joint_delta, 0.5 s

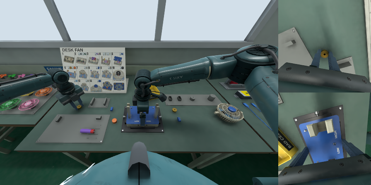R joints 100 17 -107 103 -83 74 -6, 398 -17 46, 0 -1 -100, -100 1 0, 108. L joints 84 63 -93 95 86 -82 87, 469 359 18, 0 1 -100, 82 -57 0, 24. Torso joints 292. Base. Head 0 42. Camera 113 0 447, 74 0 -67, 0 -100 0

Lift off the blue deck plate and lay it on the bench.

R500500500500500500500488 L500500500501500500501515 B500500500 E500500
